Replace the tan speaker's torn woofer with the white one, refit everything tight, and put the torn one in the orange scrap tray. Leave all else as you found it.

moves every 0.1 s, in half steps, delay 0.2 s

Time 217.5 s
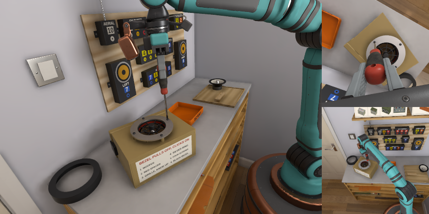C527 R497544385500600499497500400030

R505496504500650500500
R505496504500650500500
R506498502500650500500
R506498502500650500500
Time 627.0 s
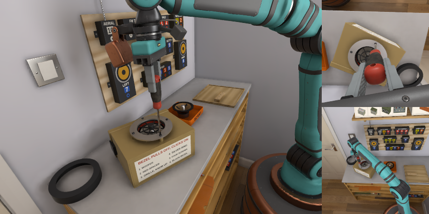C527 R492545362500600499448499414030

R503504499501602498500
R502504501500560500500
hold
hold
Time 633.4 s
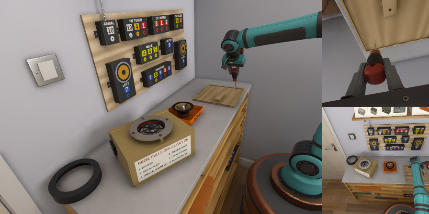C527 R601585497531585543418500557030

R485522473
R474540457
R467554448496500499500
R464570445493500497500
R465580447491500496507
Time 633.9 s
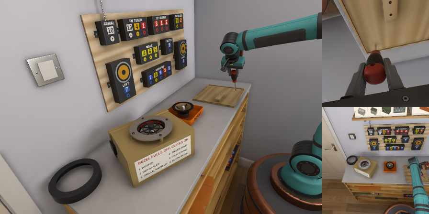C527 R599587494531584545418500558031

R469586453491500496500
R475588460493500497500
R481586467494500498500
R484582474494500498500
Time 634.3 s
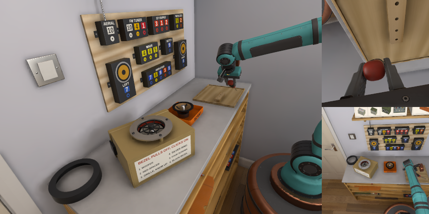C527 R594599486534584542418504557032

R490570481
R494556487
R497536490
hold
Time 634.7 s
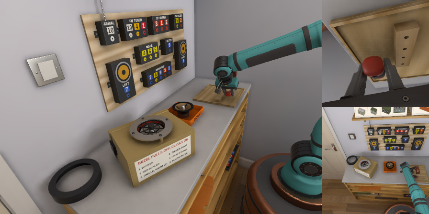C527 R591612481536584541418507557032

hold
R501502498
hold
R501500498497500501507
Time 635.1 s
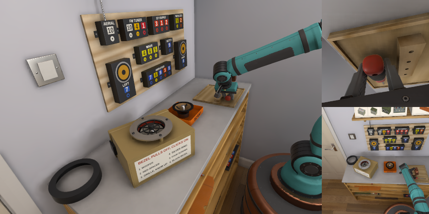C527 R590617480536584541418507557031

R501500498497500501512
hold
hold
hold
R502498501
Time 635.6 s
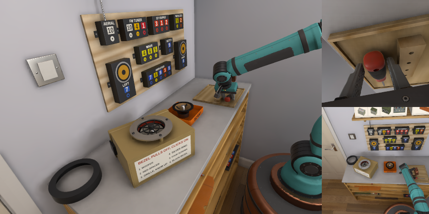C527 R590617480536584540418507557043

hold
hold
hold
R498482493
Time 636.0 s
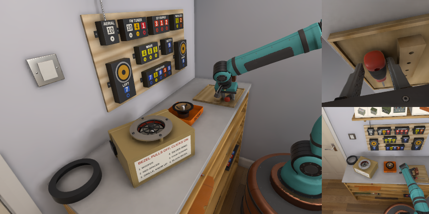C527 R590617480535585540418507557043

R492462486
R481440473
R467428463499498502497
R444428446497496503500
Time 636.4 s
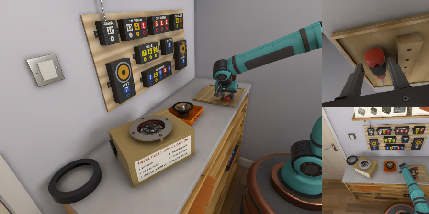C527 R589614479535585540418507557043

R422436431495492507500
R405446420493490508497
R392456413493488508500
R387460410491486507500
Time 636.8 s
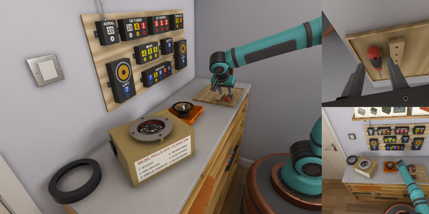C527 R578602469532586539416506554037

R384464407490486509500
R384464407490486509500
R385464405490486509500
R385464405488486508500
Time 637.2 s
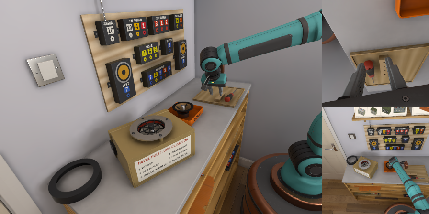C527 R560596455525589538412505548037

R382464406488486508500
R382464406488486508500
R384464407490486509500
R385464405490488509500
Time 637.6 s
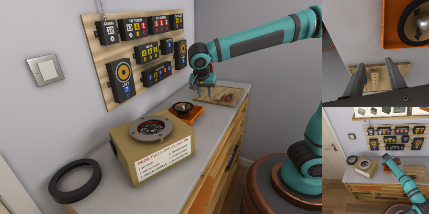C527 R544591442520592535409504541037

R384464407488488508500
R384466407488488508500
R382468406488486508500
R383470405488486508500
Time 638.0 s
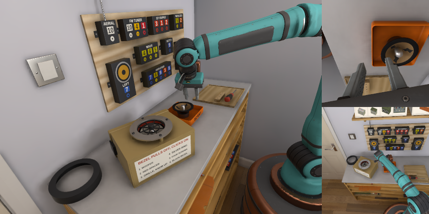C527 R523585425513594530406502534037

R383474405489486506500
R383478405487488506500
R383482405487488506500
R382484406487488506500
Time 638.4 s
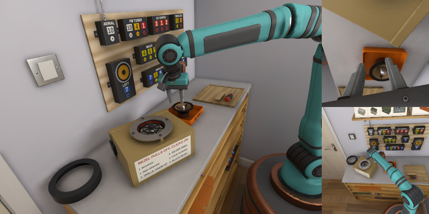C527 R507581412508596526404501528037

R383486405488488504500
R385486405486488503500
R385486405486488503500
R385486405486488503500
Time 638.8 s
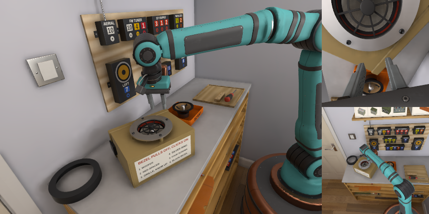C527 R485579395505598520402501521037

R385486405488486504500
R385486405488486504500
R386486406488488504500
R386492406486488503500
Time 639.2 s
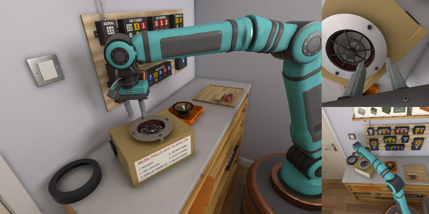C527 R467577379502599513401501513037

R388504407487488501500
R396528414487488501500
R408554423488490502500
R424584436491492501500
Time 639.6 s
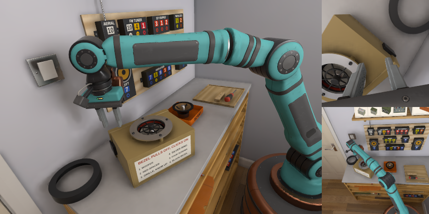C527 R448577364501600506400501507037

R439606448493494502500
R448620456493494502500
R456620464
R466600472496496500500
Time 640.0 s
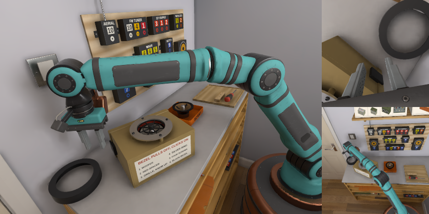C527 R438590356501600503400501503037

R475576477
R486544486497498501500
R494522493
hold
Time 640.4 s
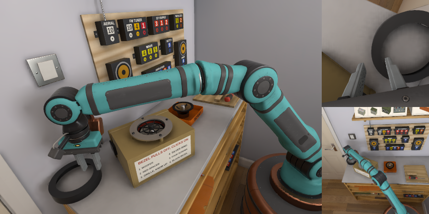C527 R432606351501600500400501501037

hold
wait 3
R503494503
hold
hold
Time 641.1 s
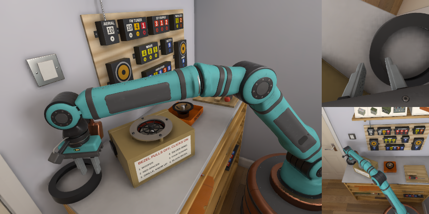C527 R432608350500600500400500501037

R504496501
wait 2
R503500510
R504508517
R505520519
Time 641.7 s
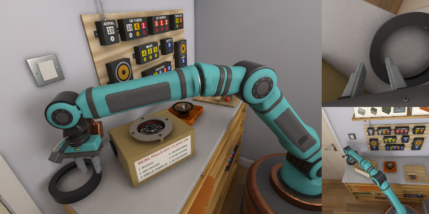C527 R432608351500600500400500501037

R505532515
R503536508
R503534503
R504524501
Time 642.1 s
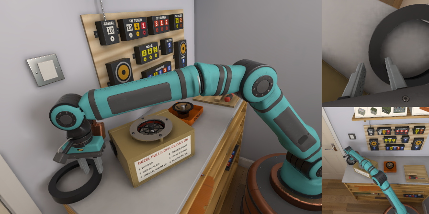C527 R432612353500600500400500501037

R504512501
hold
hold
R502498501500500500494
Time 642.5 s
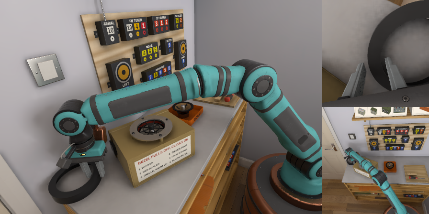C527 R432616354500600500400500501037

hold
R502496501500500500494
hold
R502496501500500500494
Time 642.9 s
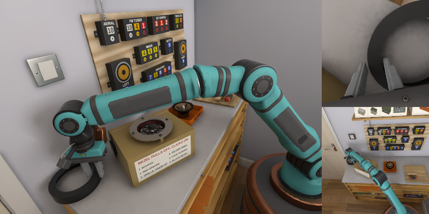C527 R432616354500600500400500501025

hold
R502496501500500500494
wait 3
R504478501
R504458501
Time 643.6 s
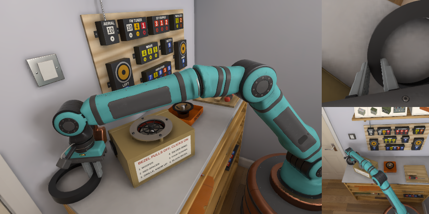C527 R432616354500600500400500501021

R512426503499502502500
R524400505499506502500
R536378508499510502500
R546366509500512500500
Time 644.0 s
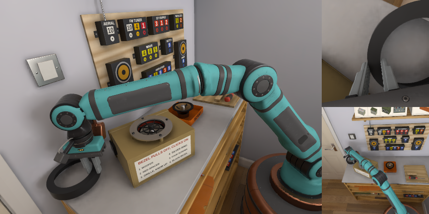C527 R433609354500600500400500501021

R552360510500512500500
R556362511500514500500
R566372513500516500500
R580388516500520500500
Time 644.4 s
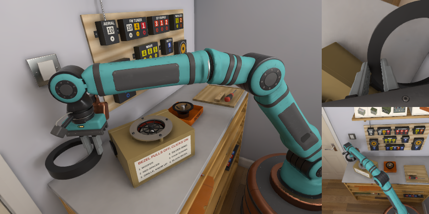C527 R439589355500600500400500508021

R598420519500526500500
R615448524500530500500
R629476527500534500500
R639496529500536500500
